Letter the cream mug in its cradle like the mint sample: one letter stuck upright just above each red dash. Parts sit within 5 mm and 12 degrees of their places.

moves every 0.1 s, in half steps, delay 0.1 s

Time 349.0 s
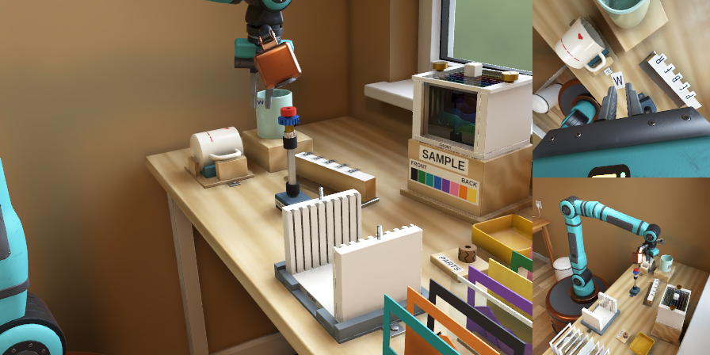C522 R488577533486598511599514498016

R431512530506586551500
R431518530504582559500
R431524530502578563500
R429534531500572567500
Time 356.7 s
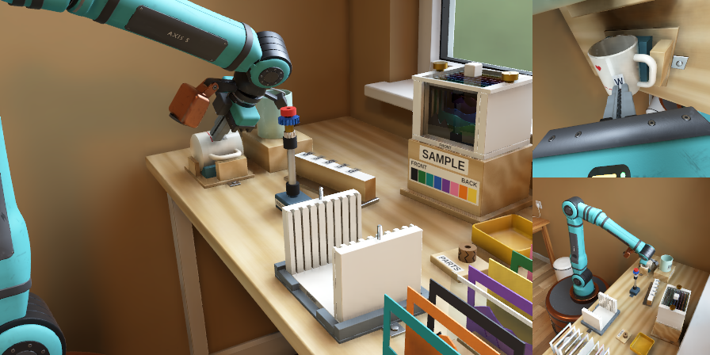C522 R463595547448574542533563430003

R488506503
R494506506
hold
hold
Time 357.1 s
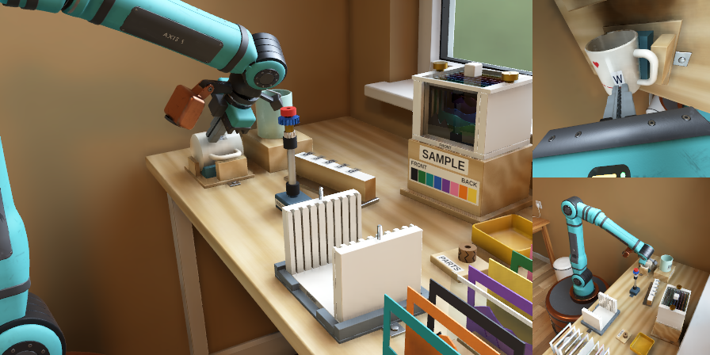C522 R461596547448574542533563430003

R498504504
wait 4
R497502502
R499496498
R504492495
R511490498
R517494504
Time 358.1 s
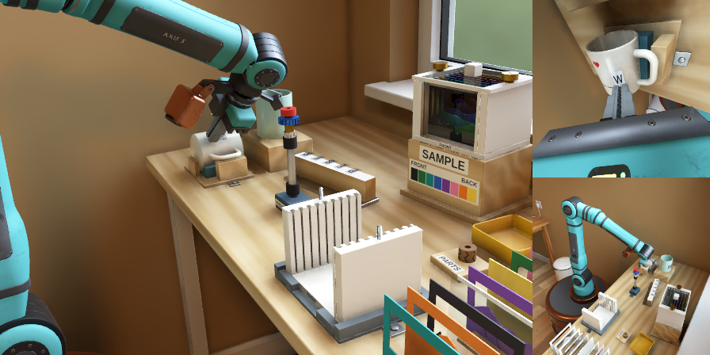C522 R462595546447574542533563430003

R509504511
R499514513
hold
R495504503
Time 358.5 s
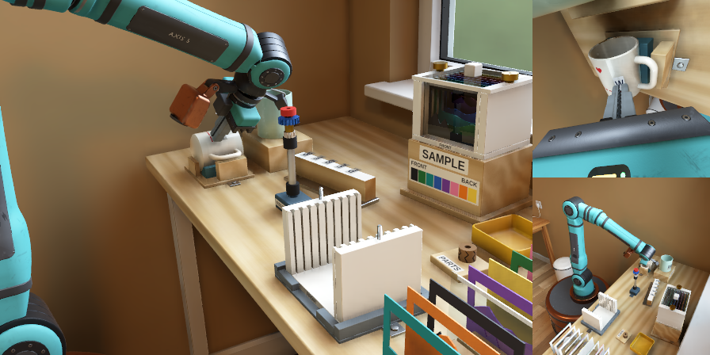C522 R464596548448574542533563430003

hold
R496502500
R498498497
R501492494
R511490498
R517494504
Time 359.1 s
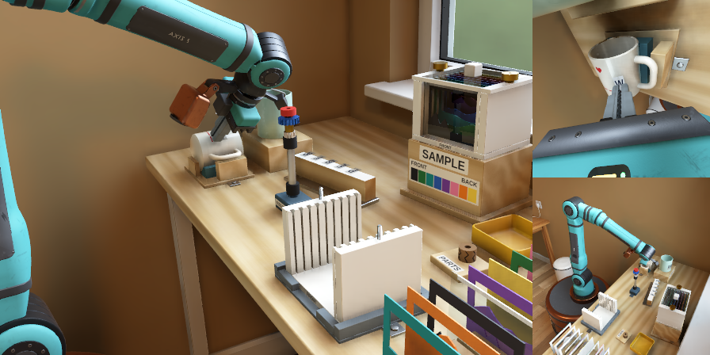C522 R464596547448574542533563430003

R511504510
R500510512
hold
R495504503
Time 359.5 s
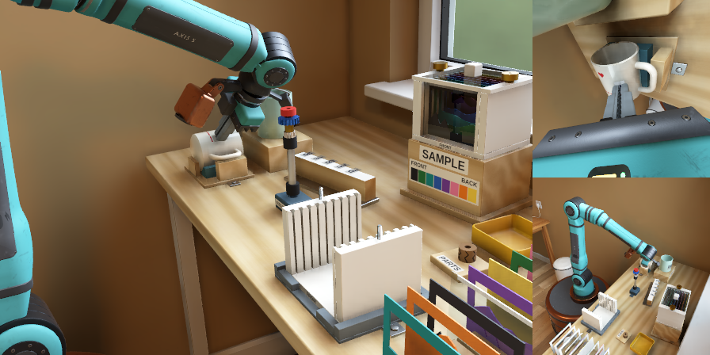C522 R466596549448574542533563430003

R495504503
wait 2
R497498499
R498490494
R505476490
R512460485500496496522
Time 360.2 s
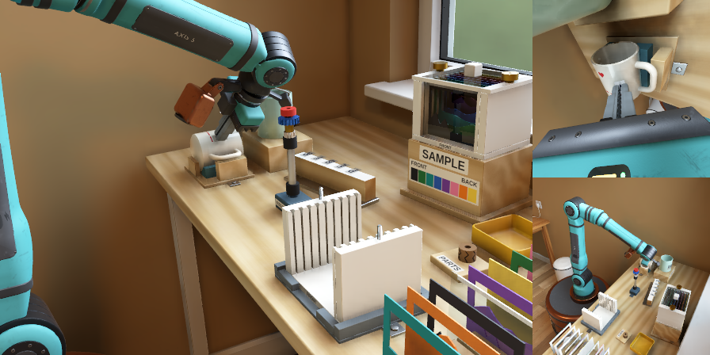C522 R466595548448574542533563430003

R526452486500484481500
R536452486502468463500
R545458488503450448500
R547464489503438441500
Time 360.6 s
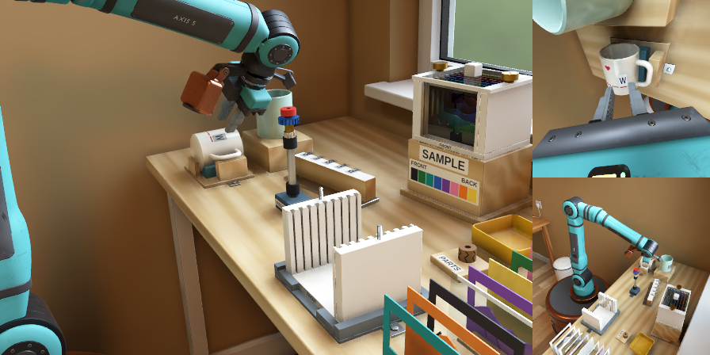C522 R471588546453580537549558435025

R547474491502430440500
R547480491500424441500
R545484493498420444500
R547486491494416449500
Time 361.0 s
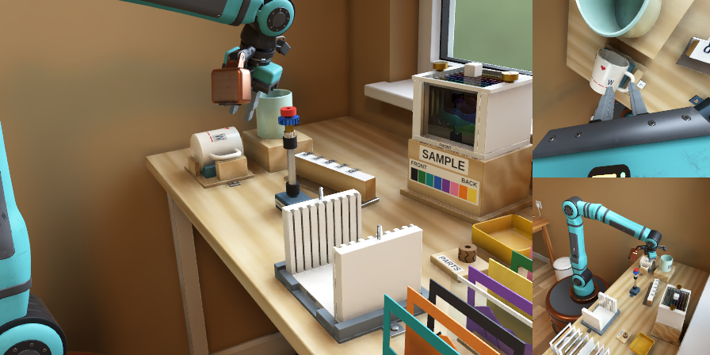C522 R479584544472593522587535466025

R548490493493414455500
R548492493491412460500
R548494493493410467500
R547498491492408472500
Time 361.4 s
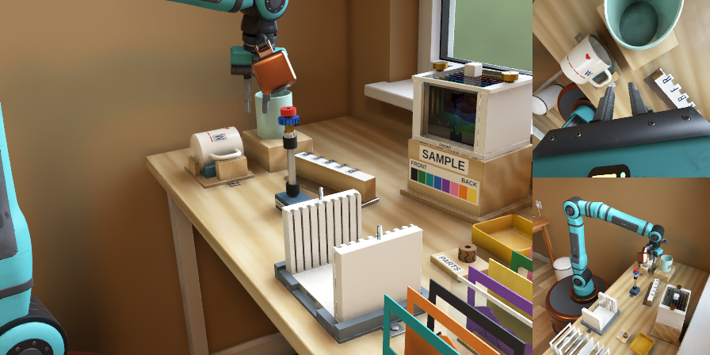C522 R488582543490599508598509515025

R548500490493406478500
R550502489495406482500
R550502489499404487500
R549504488501404490500
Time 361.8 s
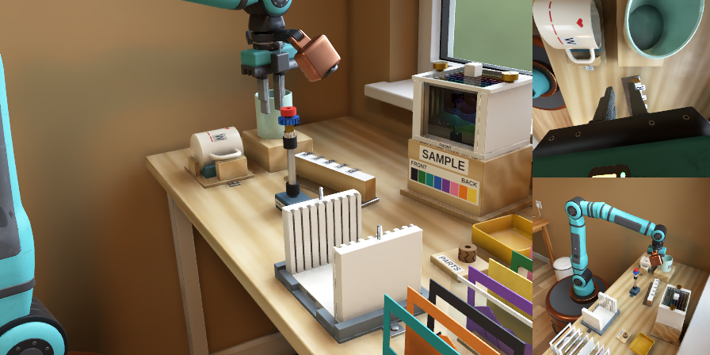C522 R497582542500600501575499566025

R551506487502404489500
R551510487504404488500
R551512484502406485500
R553516483502406485500
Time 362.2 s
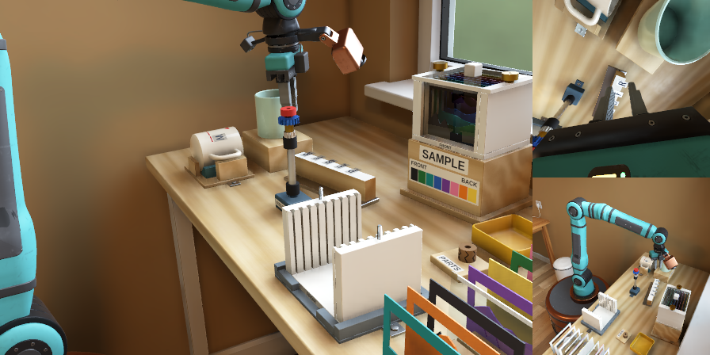C522 R506584540505600504525495597025

R555522479500406481500
R558528472500406481500
R562538463499412479500
R564548455499422479500
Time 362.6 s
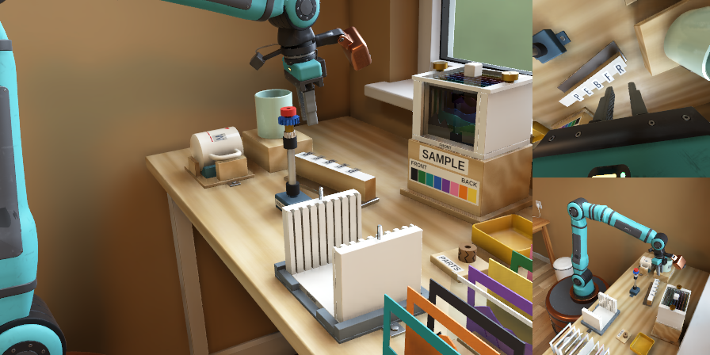C522 R516588536512599509468495595025

R554556451499446484500
R541554453499470491500
R524542463
R513526475
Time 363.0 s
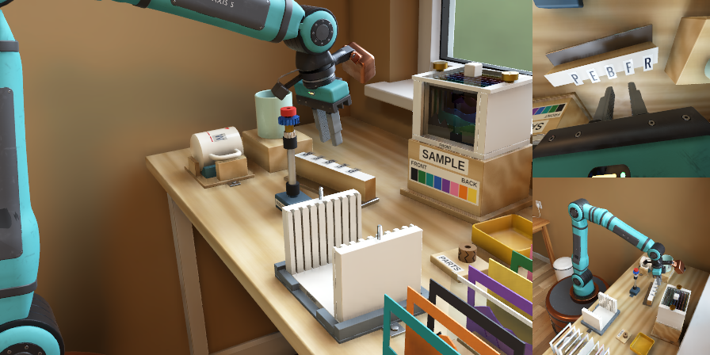C522 R525598528516598513441499580025

hold
hold
hold
hold
hold
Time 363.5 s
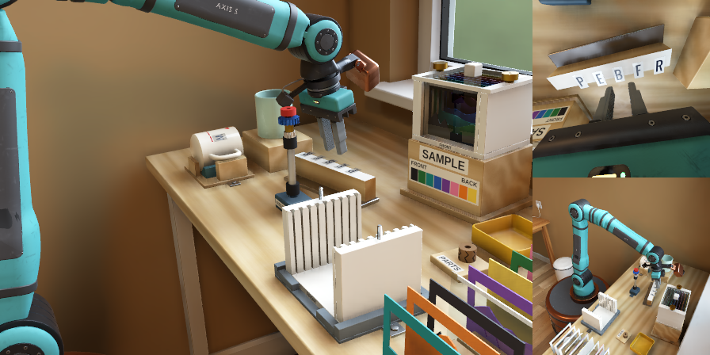C522 R526601526516598512441500580025

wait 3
R496504500
R496512500
R497520499
R497520499
R499516498
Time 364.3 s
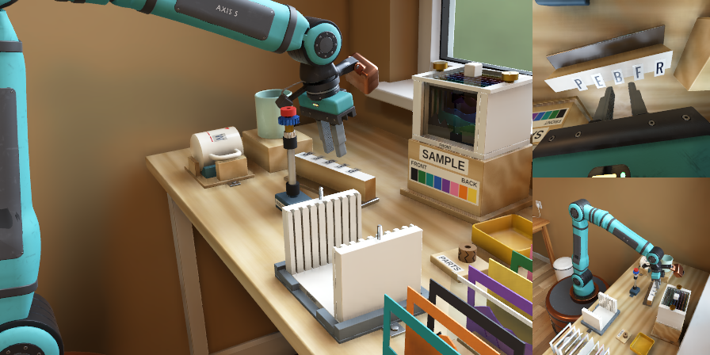C522 R526602526516598512441500580025

R497512499
hold
R497502499501500497496
hold
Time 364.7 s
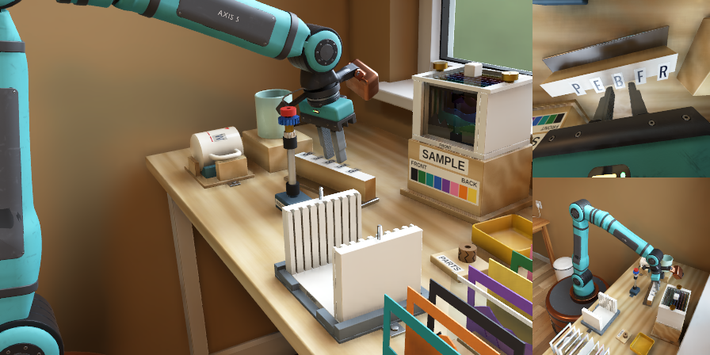C522 R526605526516598512441500580025

hold
R497496499500500500500
R498496501500500500492
hold
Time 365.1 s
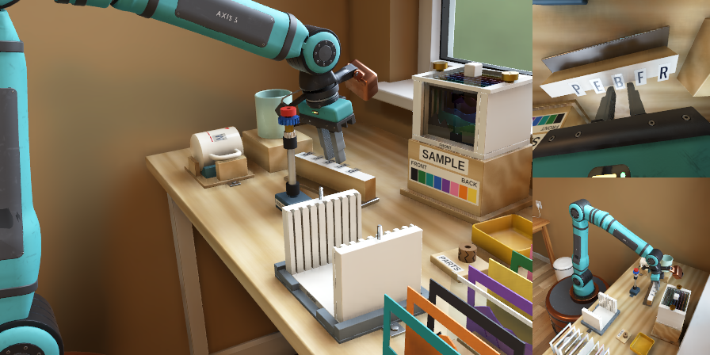C522 R526605526517598513441500580021

hold
R499498498
R499498498500500500496
hold
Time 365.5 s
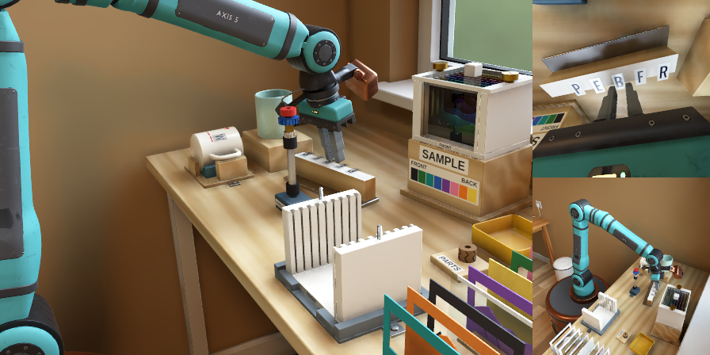C522 R526605526517598513441500580016

hold
R497492499
R497486499
R494470502
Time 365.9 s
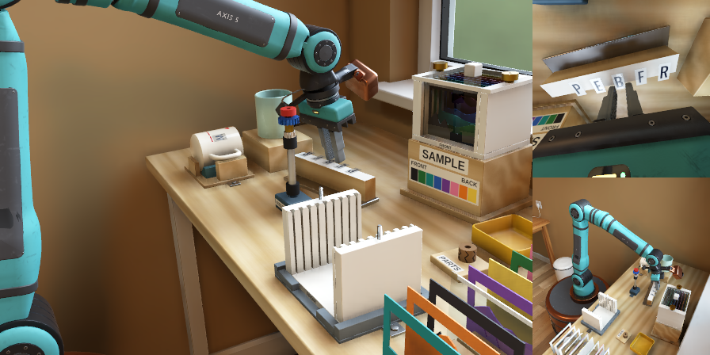C522 R526605526517598513441500580016

R489456505
R468438513497494499500
R449426523493488500500
R422426538486470500500
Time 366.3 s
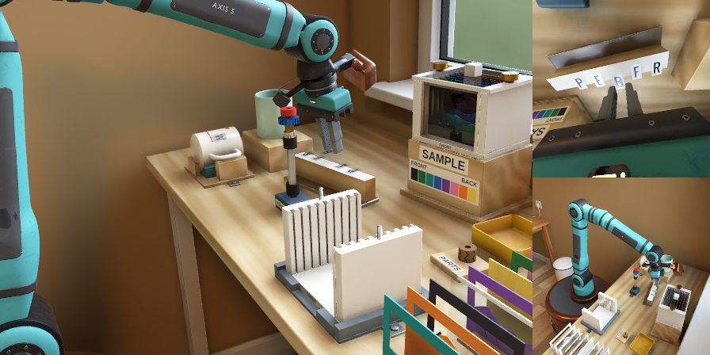C522 R524599527517598512440500580016

R405432549478452502500
R396448552472436504500
R397458554467428507500
R400470552466422510500
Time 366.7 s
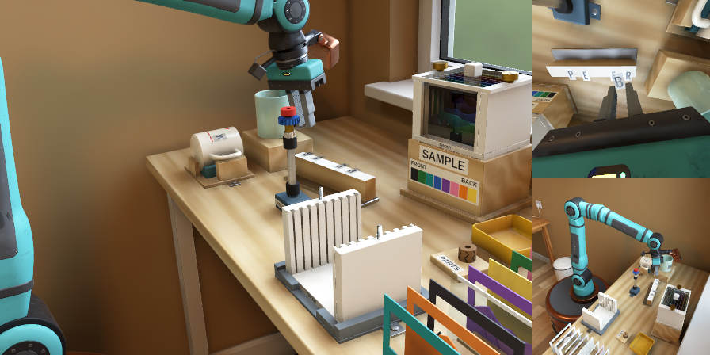C522 R510587534515599505422509562016

R402478551465420513500
R407486548466418517500
R410488545466418522500
R414494543468416525500
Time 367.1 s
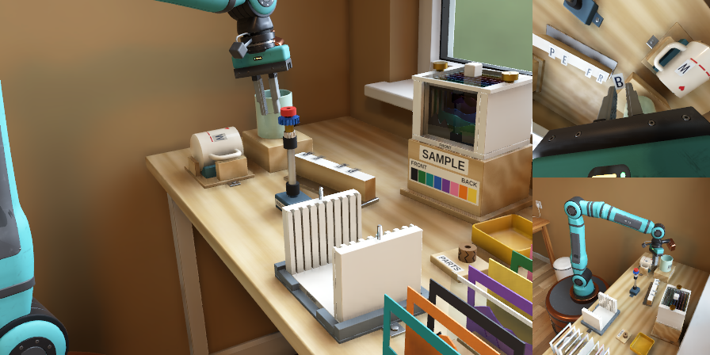C522 R493583543511599490402512517016

R417498541468416528500
R420502539470416531500
R425504538469418534500
R428508536470418538500
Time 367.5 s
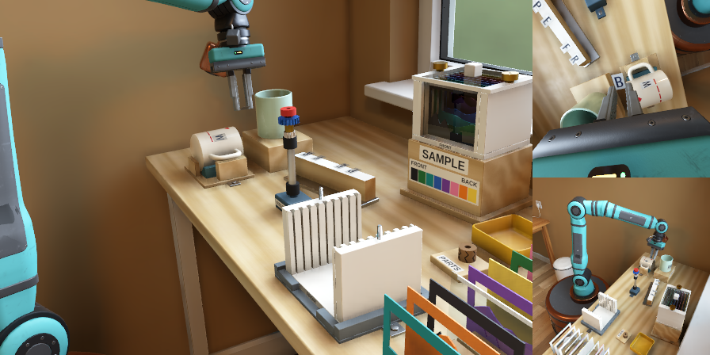C522 R478582550505596474406496466016

R431510532470418543500
R436516529472420546500
R441520526472422549500
R447524522474422552500
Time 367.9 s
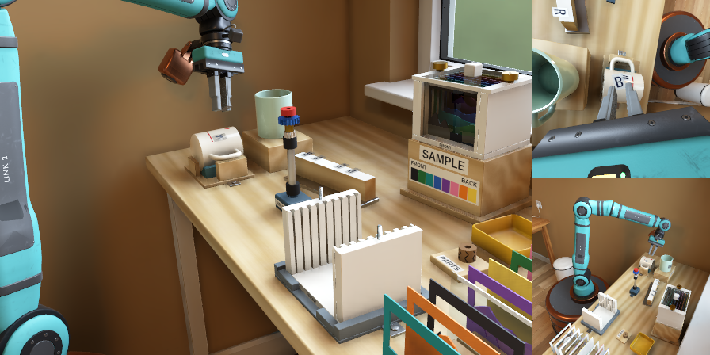C522 R466584556500591459437468429016

R454526517476424556500
R463528512477428557500
R471532507479434556500
R481530503483444551500
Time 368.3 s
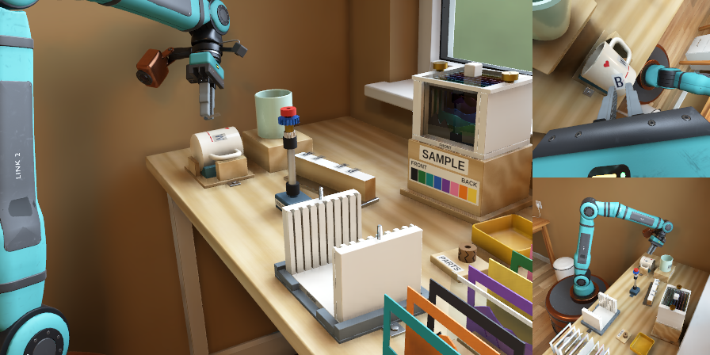C522 R458589560495583444489444418016

R489528498486456542500
R495518496491470530500
R500512496495482518500
hold
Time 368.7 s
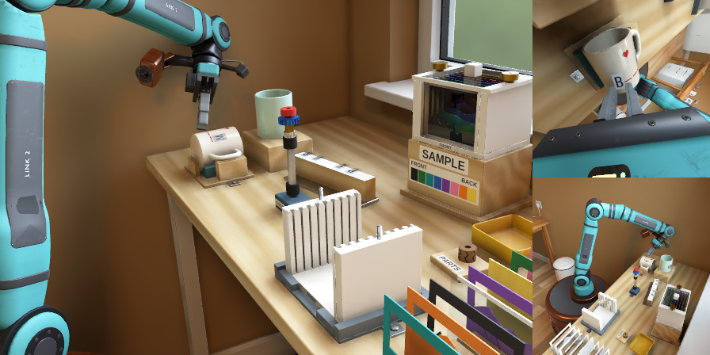C522 R455594560491575435528439426016

R500500496499498503500
hold
R501498497
hold
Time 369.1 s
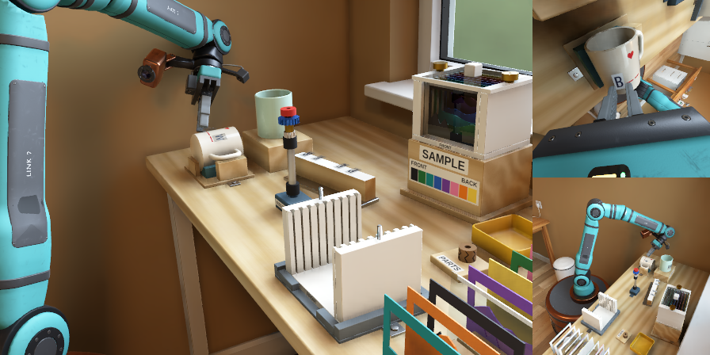C522 R455595560491574433533439428016

hold
hold
R501498497
R502498496
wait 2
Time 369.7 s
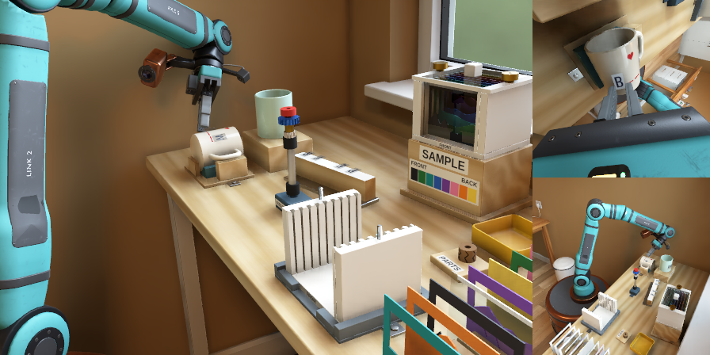C522 R456595560491574433533439428016

hold
R500502496
R501506494
R502506492
R503506493
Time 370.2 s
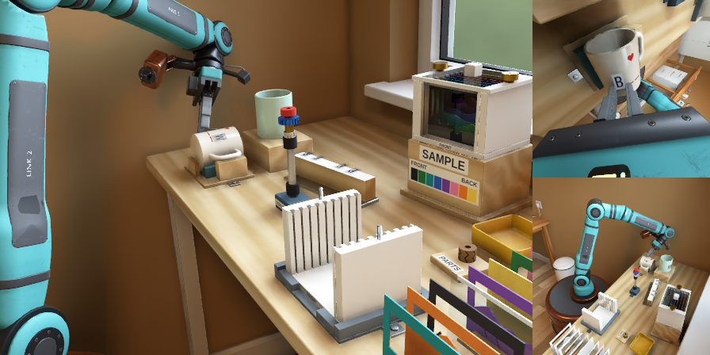C522 R456595560491574433533439428016

R503504493
hold
R501502494
hold
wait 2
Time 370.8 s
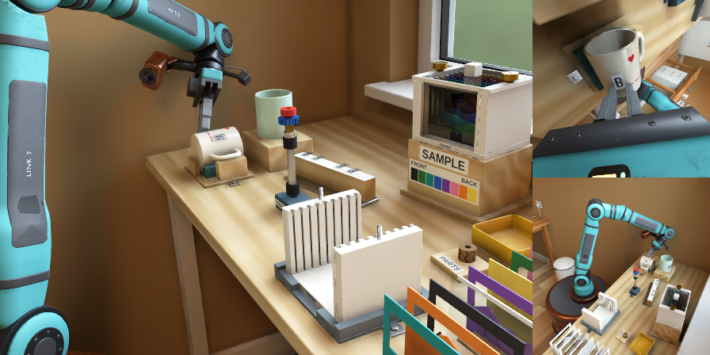C522 R456596559491574433533439428016

hold
hold
R501502494500500500510
hold
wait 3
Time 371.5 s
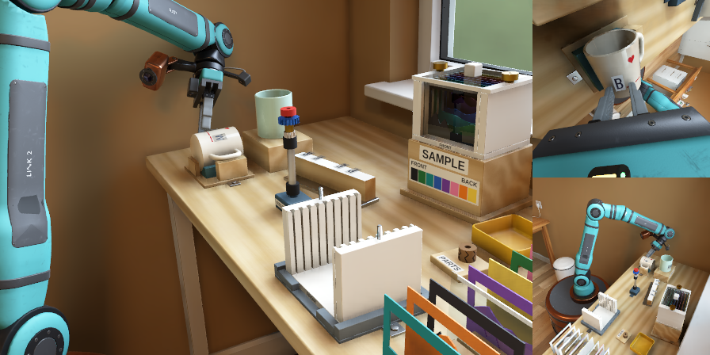C522 R456596559490574433533439428026

R501500497500498500492
hold
R501500494500500500504
hold
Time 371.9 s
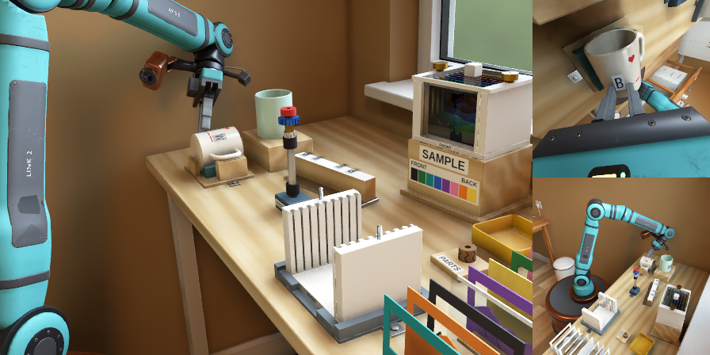C522 R456596559491574433534439428020

hold
hold
R498494501
R499488506
R512488511
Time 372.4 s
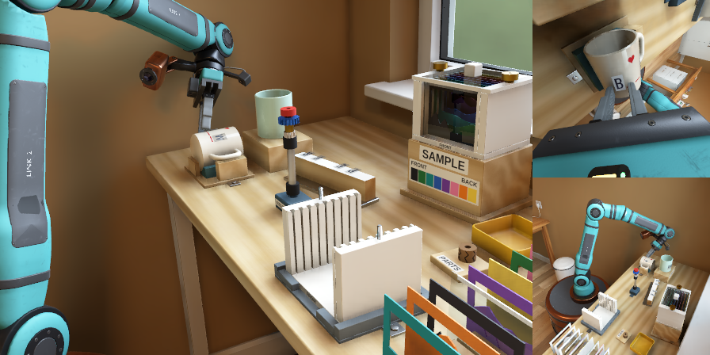C522 R456596559490574433533439428025

R524492515500500500482
R525496510
hold
hold
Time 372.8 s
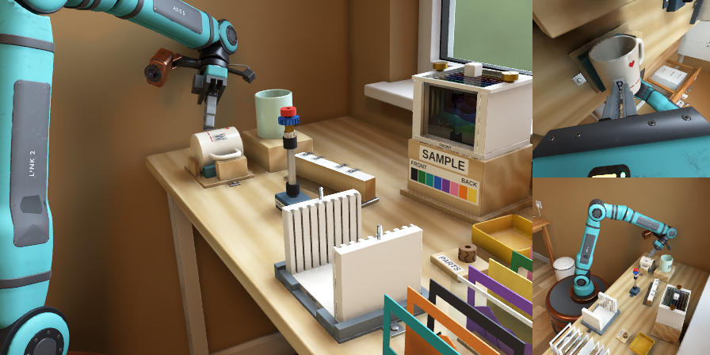C522 R459595562490574433533439428003

R500498496
R502506492
R503514486
hold
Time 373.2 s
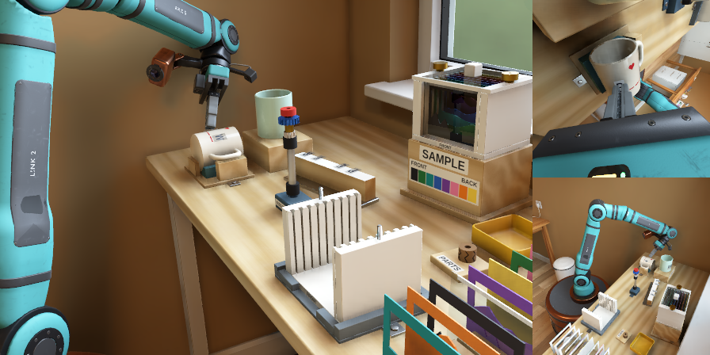C522 R460595562490574433533439428003

R500506493
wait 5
R500504493
R499498498
R496494500
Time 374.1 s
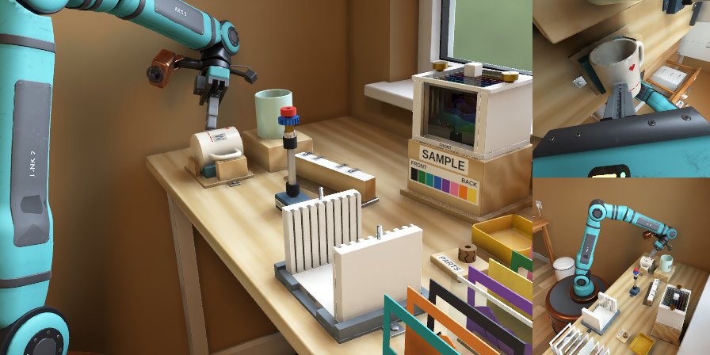C522 R460595561491574433533439428003

R489492498
R483494492
R486504485
R495512484
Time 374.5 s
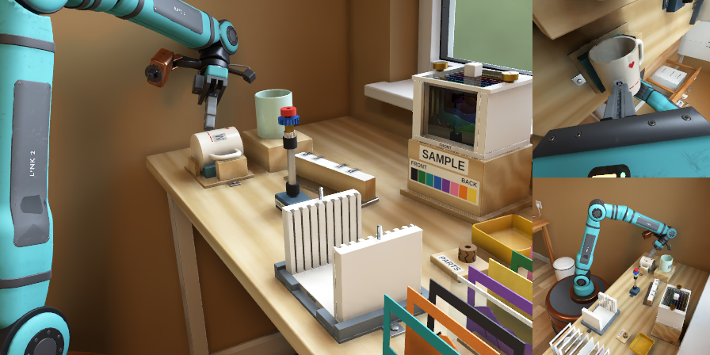C522 R458595561490574433533439428003

hold
R503506493
R501506494
R501504494
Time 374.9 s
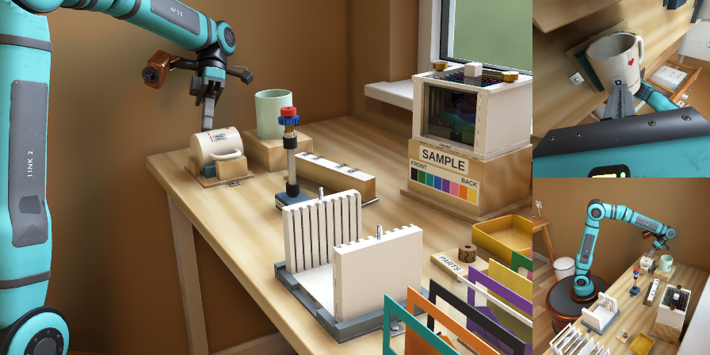C522 R458595560491574433533439428003

R500498500
R497494502
R490492499
R484494494
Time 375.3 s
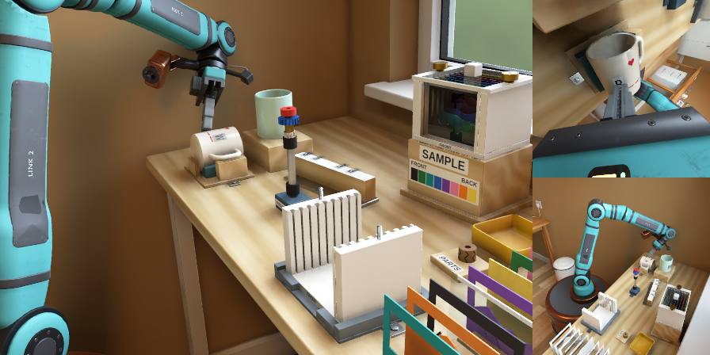C522 R458595560490574433533439428003

R487502487
R496510486
hold
hold
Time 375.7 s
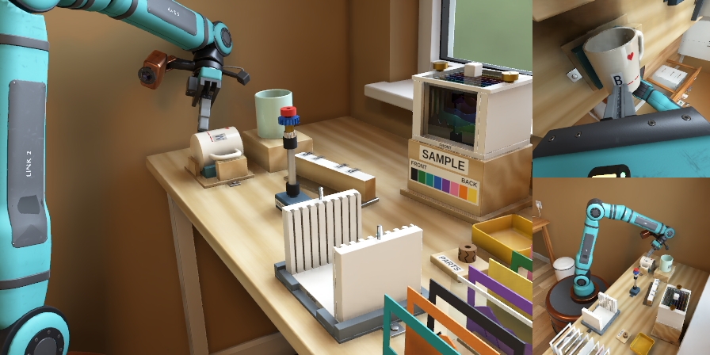C522 R455596559491574433533439428003

hold
R499500498
R498492501
R502476503
R510458501502504496522
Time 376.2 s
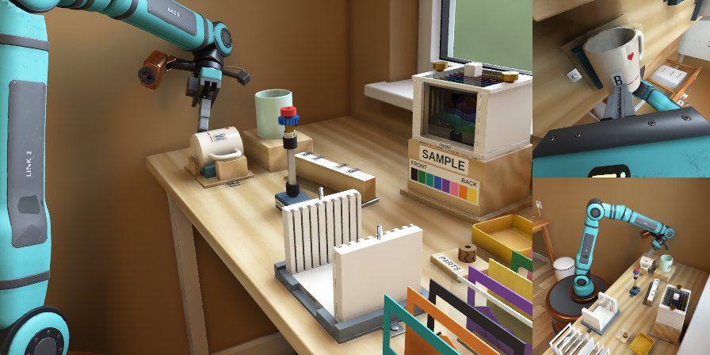C522 R455595559490574433533439428003

R531446490505518482500
R551446477508534469500
R570454465513552454500
R580464458515564445500
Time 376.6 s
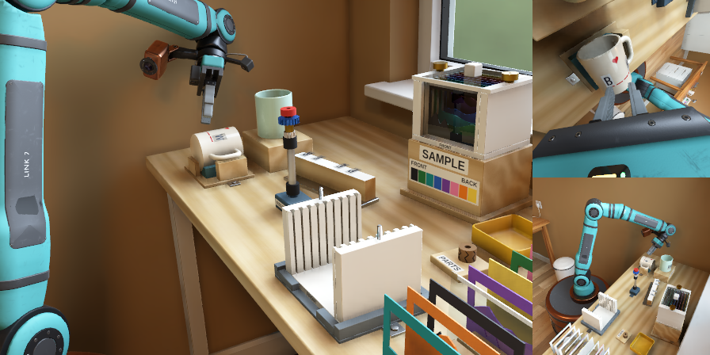C522 R460588558491576436521439424025

R582474454517574442500
R582480454520578442500
R580486454520580447500
R580490454522582448500
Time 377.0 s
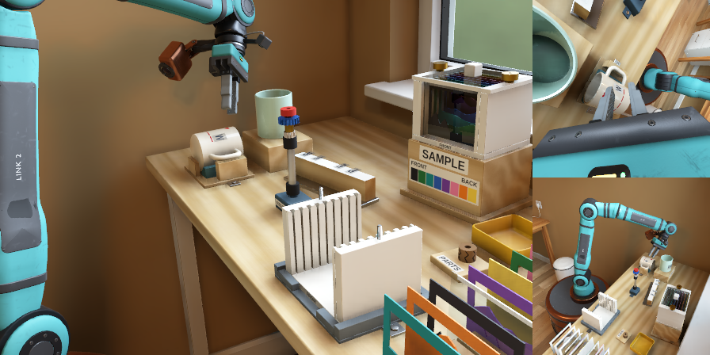C522 R474583551493585447468448421025

R580494454521584451500
R580496454523586454500
R580498454524586459500
R580500451523588462500
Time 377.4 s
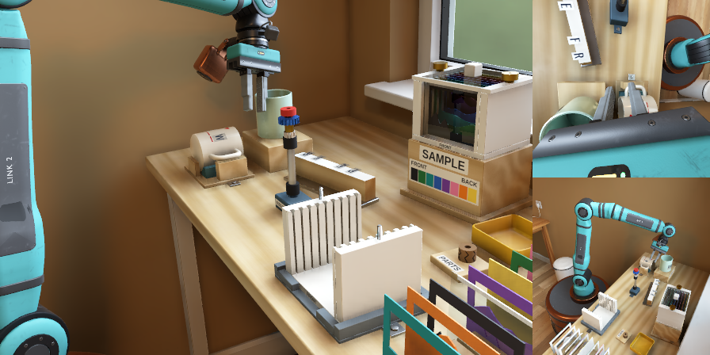C522 R488582544496592461421473445025

R580506451523590466500
R580510451526590469500
R580512451528590473500
R580516451527592476500
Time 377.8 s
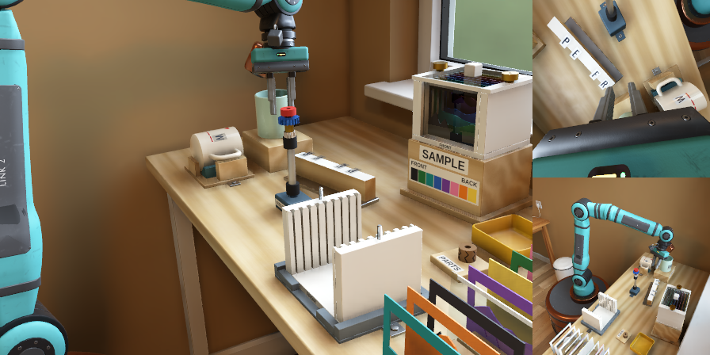C522 R502583536499597476400497494025

R580520451528592480500
R583528452527592483500
R585538451527588487500
R583548452525580491500
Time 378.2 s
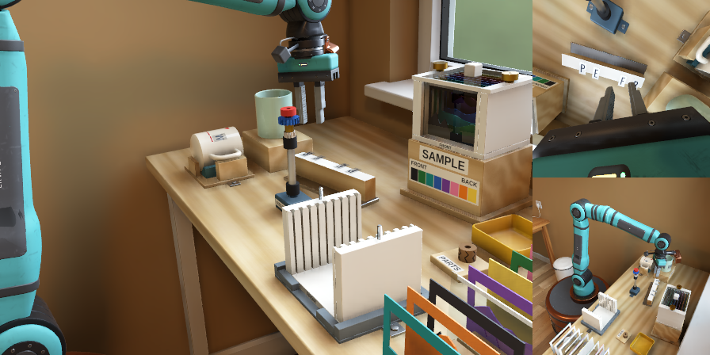C522 R517586527502600493413506548025

R568558459518558495500
R552562469512536497500
R530552483
R513536491
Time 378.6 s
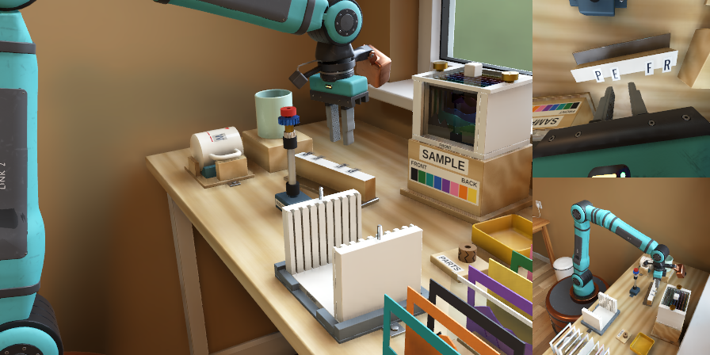C522 R530596520505600504439500579025

hold
R497506499
hold
hold
